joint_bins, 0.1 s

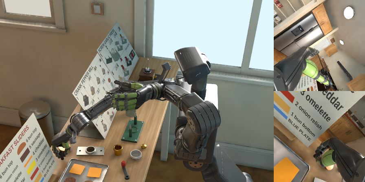R joints 85 -7 -93 50 56 -64 60, 630 101 28, 0 0 -100, 99 10 0, 5, tips 14 34 124, 24 57 126, 6 52 124, -10 40 64, -21 40 58. L joints 9 147 53 140 -108 109 16, 322 254 535, 98 12 17, 13 -99 -9, 96, tips 15 12 123, 21 -106 124, 4 -106 125, -13 -107 122, -28 -104 102. Torso joints 397. Base. Camera 79 1352 1291, 13 -82 -56, -99 -15 1

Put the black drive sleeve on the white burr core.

129 129 129 129 128 127 128 0 128 128 128 127 126 128 128 128 128 128 128 126 128 128 127 128 128 128 128 128 128 128 255 128 128 128 128 128 128 128 128 128 128 128 128 128 128 128 128 128 128 128
